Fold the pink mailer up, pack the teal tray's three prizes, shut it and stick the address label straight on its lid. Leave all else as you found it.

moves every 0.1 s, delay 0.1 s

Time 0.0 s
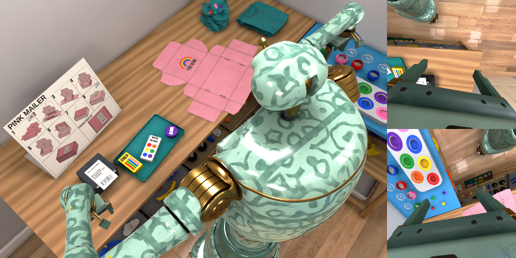C557 R643766512500600500425500434110e589732469 L419787342500600500425500434110e447705281

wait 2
R501499500500500499500
R502498501499500497500
R503497501499499494500
R505497501499499492500
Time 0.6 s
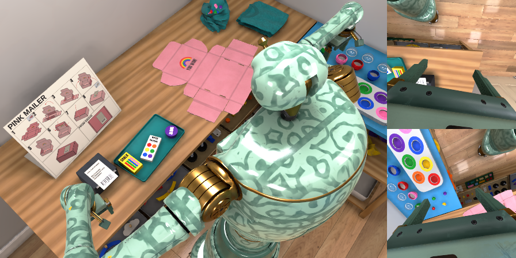C557 R644766512503600499425502434110e589732469 L419787342500600500425500434110e447705281

R506496502499499489500
R506494504499499487500
R505493506500499485500e498510492
R504492507500498484500
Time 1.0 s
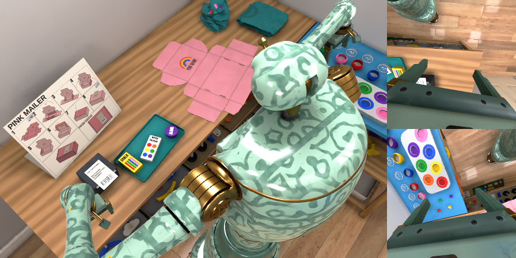C557 R646764514520598498427513433110e589736466 L419787342500600500425500434110e447705281

R501491509501497482500
R499490512502495480500
R495490514504494479500
R488491516505493479500
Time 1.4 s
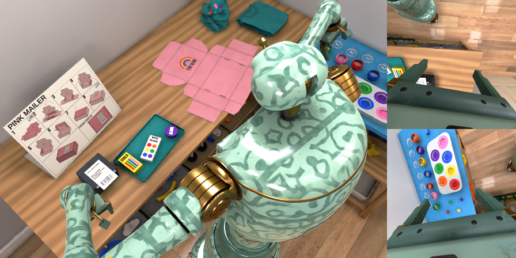C557 R646760518546589502438534430110e588741461 L419787342500600500425500434110e447705281

R481492519507490479500
R475492521508487478500
R469491522508484478500
R464489524507480477500e509516479
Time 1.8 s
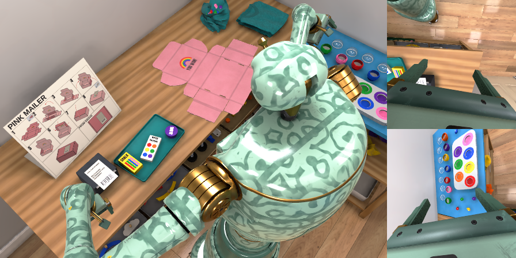C557 R635756528572565523469560426110e589751450 L419787342500600500425500434110e447705281

R460484526504476474500e515514481
R457477527501472469500e518510486
R453469528497468461500e521506491
R448461528493467452500e526502497
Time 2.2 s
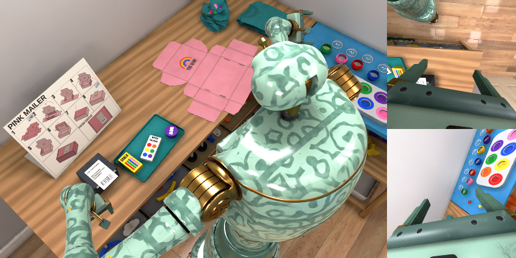C557 R619748537579535551519564426110e593755445 L419787342500600500425500434110e447705281

R442456526488468441500e531498504
R435456522485471429500e536494509
R433463516483476422500e538490511
R439475509485484422500e537487511
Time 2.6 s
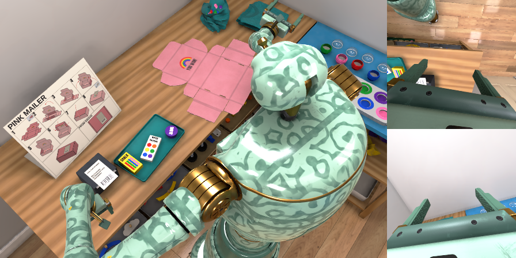C557 R592731547555484582583499444110e605754446 L419787342500600500425500434110e447705281

R447484504488490425500e534485511
R454492502492495428500e531484510
R456495500496497430500e527483511
R452499497500496430500e524482512
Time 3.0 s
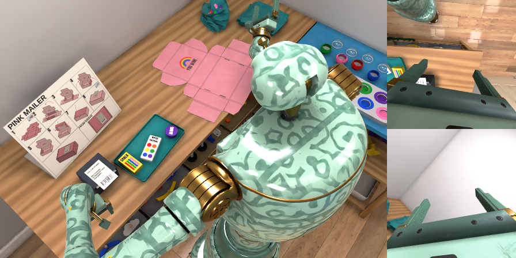C557 R570726549510462592538416461110e618749450 L419787342500600500425500434110e447705281

R440505492506492428500
R425512484511484432500
R415518475511475446500
R412521467506469463500e490488517
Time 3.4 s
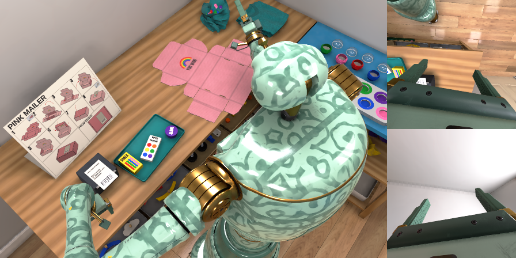C557 R541731544457469585460423451110e625742456 L419787342500600500425500434110e447705281

R413521460500465475500e481492516
R418520454495464481500
R426519449491465484500
R436518446489467484500
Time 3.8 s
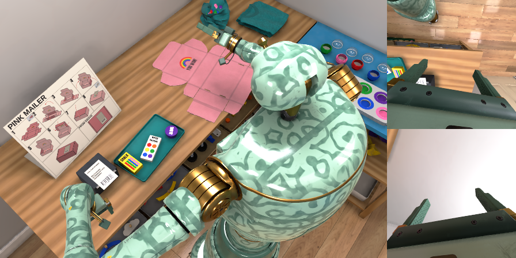C557 R505741525415493552465435432110e617738463 L419787342500600500425500434110e447705281

R446518444489469482500
R457519446490471479500
R469520450492474477500e473482516
R481520456493477476500e473484512
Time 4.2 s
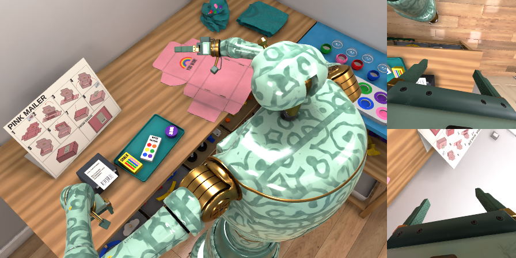C557 R482752499404528505477432431110e603731471 L419787342500600500425500434110e447705281

R490519462495480475500
R498518469497482474500
R506517476500485474500
R512515483502488474500
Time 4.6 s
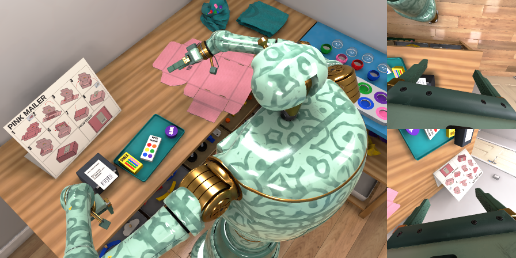C557 R480760486420556481472436428110e595725474 L419787342500600500425500434110e447705281

R516512490503490475500
R519509496504492475500e481481505
R521506501506494476500e483482504
R521503506507496478500
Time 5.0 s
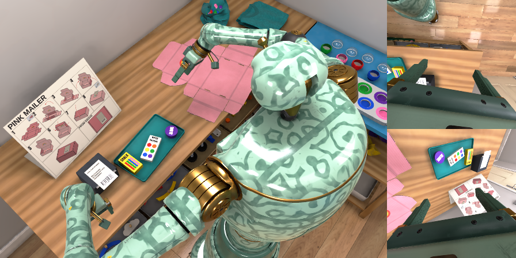C557 R489766482452584476460455420110e585715478 L419787342500600500425500434110e447705281

R521499510508497480500
R520497512508498482500
R519495513508498483500
R518494513508499485500
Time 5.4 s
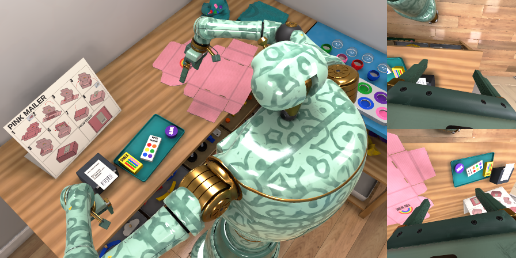C557 R497765487478596485453476415110e580707479 L419787342500600500425500434110e447705281

R516492513508500487500
R514492512507500489500
R512492511506500491500
R510494509505500493500e495496500
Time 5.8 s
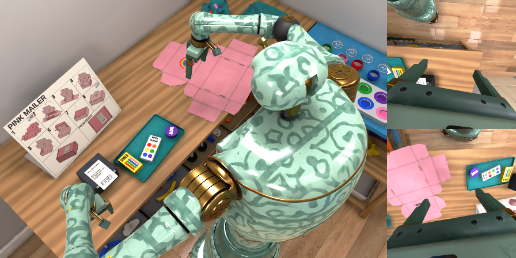C557 R503762492493600495451492413110e578702480 L419787342500600500425500434110e447705281

R507495507504500494500
R505496504
R502497502501500498500
hold
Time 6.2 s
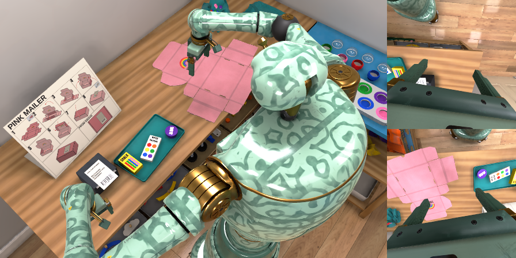C557 R506760494500600500450500413110e576700480 L419787342500600500425500434110e447705281

hold
hold
L511493518500498500500
L521486537500495500500
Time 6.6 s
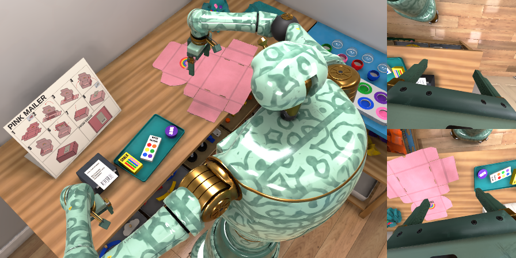C557 R505760494500600500450500413110e576700480 L421786345500600500426500433110e447707281

L525483546500494500500
L525484545500495500500
L525484544500495500500
L526484544500494500500
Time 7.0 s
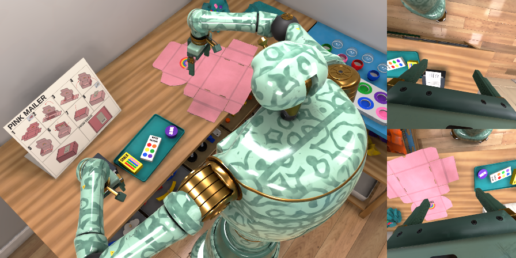C557 R505760494500600500450500413110e576700480 L432779364500600500431500427110e445720293

L526484545500494500500
L525484545500495500500
L525484544500495500500e494514545
L525484544501494500500
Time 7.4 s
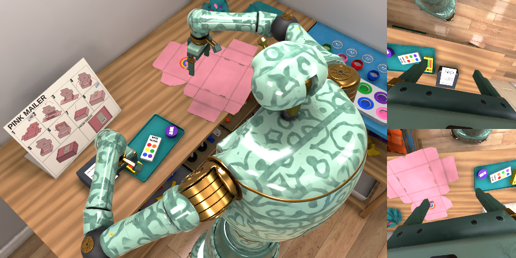C557 R505760494500600500450500413110e576700480 L441773381499600500436499423110e442725306

L526484544501494499500
L526484544500494499500
L526484544500494500500
L525484544500494500500e503496550
